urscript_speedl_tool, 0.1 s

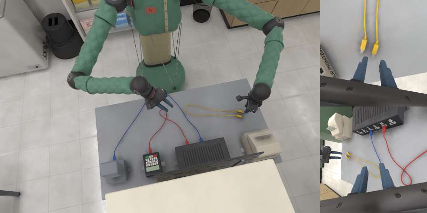R -5 1032 468, 64 73 -23, -75 53 -40, 27. L 446 1171 514, -2 100 1, 26 0 97, 28. Base. Camera 2096, -4 91 42, 100 5 0

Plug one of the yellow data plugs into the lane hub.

speedl(in_tool([-0.006, -0.016, -0.003, 0.08, -0.03, 0.04]), a=5) # right
rq_move(193) # right
speedl(in_tool([0.001, -0.005, 0.027, 0.02, -0.02, 0.04]), a=5) # left
rq_move(190) # left
set_base([0.000, 0.000, 0.00])
